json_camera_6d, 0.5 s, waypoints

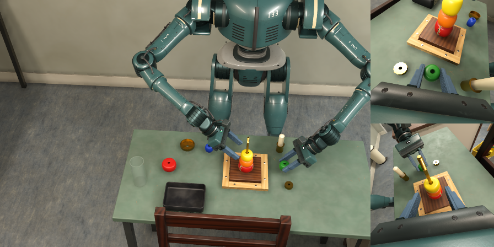R 194 96 1763, 74 58 35, -24 71 -66, 62. L 383 159 1820, -70 56 44, -11 -70 70, 37. Base. Camera 1464, -3 -70 -72
{"right": {"position": [0.194, 0.096, 1.763], "rotation": [0.633, -0.402, -0.661, -0.242, 0.709, -0.662], "gripper": 0.062}, "left": {"position": [0.383, 0.159, 1.820], "rotation": [-0.705, -0.442, -0.555, -0.114, -0.702, 0.703], "gripper": 0.037}, "base": [0.000, 0.000, 0.000]}

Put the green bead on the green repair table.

{"right": {"position": [0.230, 0.114, 1.767], "rotation": [0.634, -0.403, -0.660, -0.240, 0.709, -0.663], "gripper": 0.062}, "left": {"position": [0.384, 0.170, 1.830], "rotation": [-0.704, -0.441, -0.556, -0.116, -0.702, 0.703], "gripper": 0.029}, "base": [0.000, 0.000, 0.000]}
